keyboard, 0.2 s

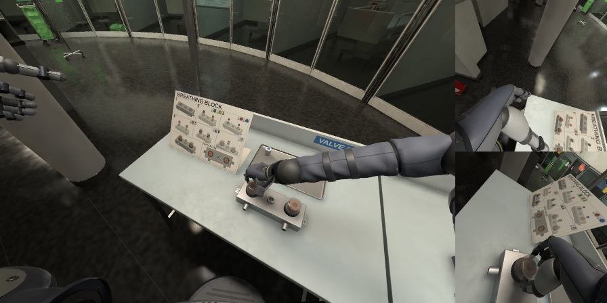R 100 571 348, 0 100 0, -62 0 79, 30, tips 13 15 124, 15 75 125, 7 44 69, -10 41 62, -21 39 55. L -364 152 311, 35 65 67, 90 -43 -6, 96, tips 15 12 123, 21 -106 124, 4 -106 125, -13 -107 122, -28 -104 102. Base. Camera 662, 0 73 68, 100 0 0

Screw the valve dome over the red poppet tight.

R> d2 w1 e23 x15 middle 0 0 -2 ring 0 0 -2 little 0 0 -1
